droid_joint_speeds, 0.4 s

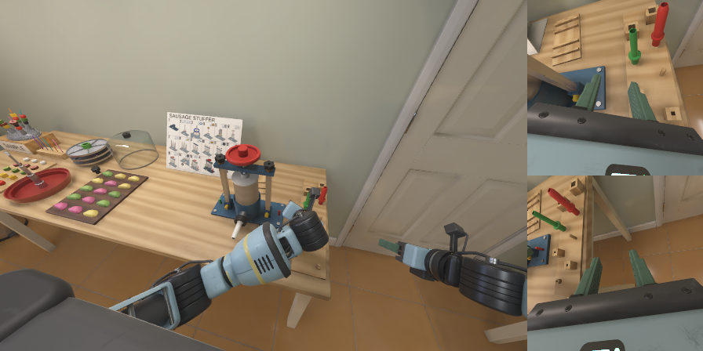R joints 115 66 -123 118 24 -30 91, 524 -283 873, 67 28 -69, 14 -96 -26, 44. L joints 58 -2 -53 90 -17 -86 29, 587 -3 876, 78 11 -62, -18 -90 -39, 44. Torso joints 442. Base. Head 14 40. Camera 176 20 1364, 74 18 -64, 24 -97 0

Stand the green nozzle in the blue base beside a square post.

[0.00, 0.00, 0.00, 0.00, 0.00, 0.00, 0.00, 0.60, 0.37, -0.16, 0.50, -0.67, 0.89, 0.58, -0.39, 0.60, 0.000, 0.000, 0.000, 0.000, 0.00, 0.00]
